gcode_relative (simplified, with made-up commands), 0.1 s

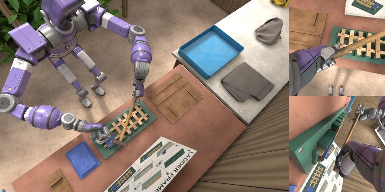R 701 -262 886, 96 -22 -16, 23 97 5, 0, tips 18 40 106, 19 51 108, 6 44 67, -10 42 59. L 598 10 870, -43 -54 -73, -71 -29 64, 0, tips 63 -97 79, 22 -38 63, 5 -41 52, -12 -41 47. Base. Camera 890 -285 1770, -23 36 -90, 74 67 8

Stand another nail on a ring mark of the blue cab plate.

T1 G91 G1 X3.1 Y3.6 Z-7.0 A0.0 B0.0 C0.1 S0.0
